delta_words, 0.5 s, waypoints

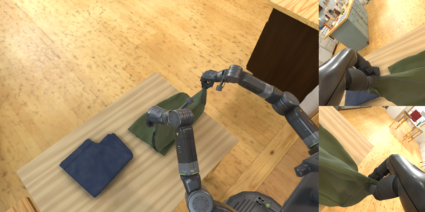R 250 1046 789, -9 99 6, -80 -11 59, 0, tips 14 38 124, 21 49 125, 5 48 125, -13 47 122, -28 49 109. L -21 926 505, -12 99 8, 80 15 -58, 0, tips 15 -44 124, 22 -52 126, 4 -51 124, -13 -47 122, -28 -49 109. Base. Camera 1965, 0 85 53, 100 1 0

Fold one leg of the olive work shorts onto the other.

R right 14 down 1 near 15 tipaway 0t507543474i496475486m500487493r500500500l500500500 L right 14 down 1 near 14 tipaway 0t507459474i496528486m502509496r500500500l500500500 B518500500
